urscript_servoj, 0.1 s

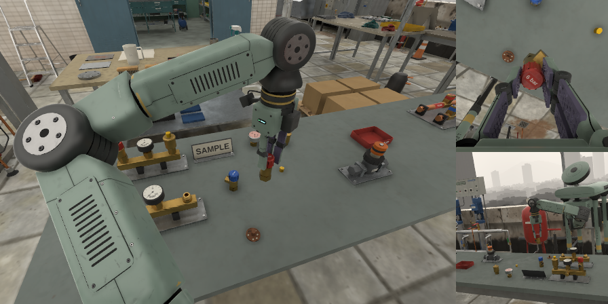R joints -39 109 64 112 62 104 -120, 590 -150 211, 0 -1 -100, 63 -78 1, 28. Torso joints 618. Base. Head -7 40. Camera 241 -11 537, 76 -10 -65, -13 -99 0
servoj([-0.6829, 1.9029, 1.1227, 1.9598, 1.0787, 1.8227, -2.0995])
rq_move(195)
set_torso([0.618])
set_base([0.000, 0.000, 0.0000])
set_head([-0.1261, 0.7018])

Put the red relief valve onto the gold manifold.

servoj([-0.8223, 1.8914, 1.1155, 1.9604, 1.0849, 1.8386, -1.9970])
rq_move(213)
set_head([-0.1235, 0.7017])
